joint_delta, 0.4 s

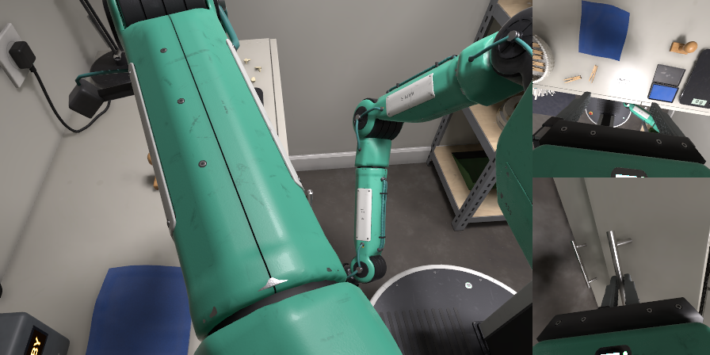R joints 27 33 -100 87 -27 -59 24, 416 -170 71, 70 1 -71, 71 0 70, 12. L joints 111 8 -90 79 -70 97 -108, 575 -59 758, 0 0 -100, 0 -100 0, 110. Torso joints 516. Camera 496 239 1117, 2 -63 -78, -100 4 -6

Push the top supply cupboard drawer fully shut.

R503496504490503509500488 L500500500499500500499500
